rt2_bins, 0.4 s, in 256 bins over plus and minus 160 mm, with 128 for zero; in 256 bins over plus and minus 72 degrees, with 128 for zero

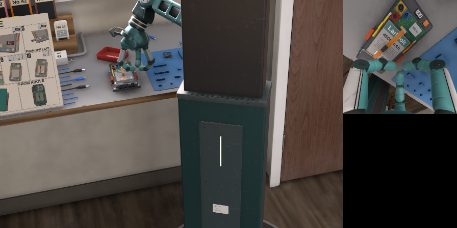R 202 359 42, -1 0 -100, 68 -73 -1, 16, tips 0 -16 136, 14 8 136, -14 8 136. Base. Camera -1395 -237 979, 80 24 -55, 26 -96 -5

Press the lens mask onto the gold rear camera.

0 206 103 130 128 128 83 228 128 129 128 127 128 128 129 128 128 128 128 128
